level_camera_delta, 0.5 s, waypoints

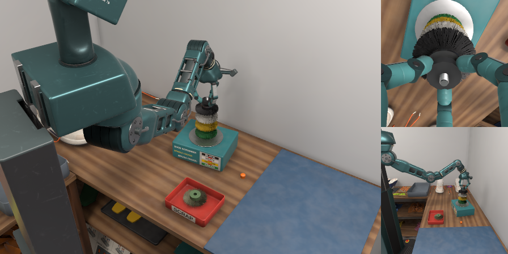R 67 797 1240, 0 100 0, -57 0 -82, 31, tips 0 -23 151, 21 12 152, -22 13 152. Base. Camera 1839, 0 60 80, 100 0 0

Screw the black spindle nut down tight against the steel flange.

R500499500500547499484t500533479i460477468m541477467 B500500500
